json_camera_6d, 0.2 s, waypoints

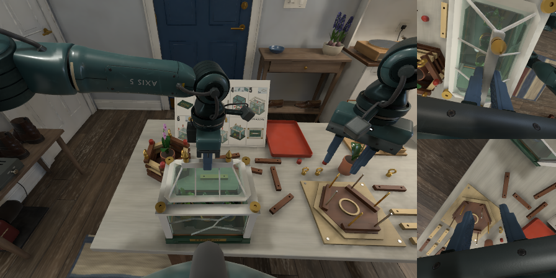R 286 49 413, 0 75 66, -78 -41 47, 40. L -3 57 478, -2 75 66, 1 66 -75, 14. Base. Head 0 42. Camera 635, 0 -74 -67
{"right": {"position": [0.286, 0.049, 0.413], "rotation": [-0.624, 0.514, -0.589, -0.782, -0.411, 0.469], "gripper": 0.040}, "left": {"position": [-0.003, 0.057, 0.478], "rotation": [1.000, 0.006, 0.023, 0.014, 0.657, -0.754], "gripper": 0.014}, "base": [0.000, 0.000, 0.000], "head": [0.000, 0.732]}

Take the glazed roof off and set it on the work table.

{"right": {"position": [0.286, 0.049, 0.412], "rotation": [-0.623, 0.514, -0.590, -0.782, -0.411, 0.468], "gripper": 0.040}, "left": {"position": [-0.021, 0.033, 0.456], "rotation": [0.964, -0.162, 0.208, 0.264, 0.640, -0.722], "gripper": 0.009}, "base": [0.000, 0.000, 0.000], "head": [0.001, 0.732]}
